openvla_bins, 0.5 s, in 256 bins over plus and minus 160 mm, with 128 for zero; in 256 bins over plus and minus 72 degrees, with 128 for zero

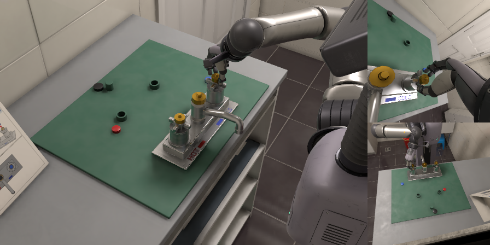R 82 -115 1090, -1 71 70, -35 -66 67, 35, tips 12 16 105, 20 63 105, 5 63 105, -8 34 53. Camera 815, 1 -70 -71

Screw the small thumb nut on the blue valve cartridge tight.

128 127 129 130 59 59 111 128 128 128 128 128 128 128 128 128 128 128 128
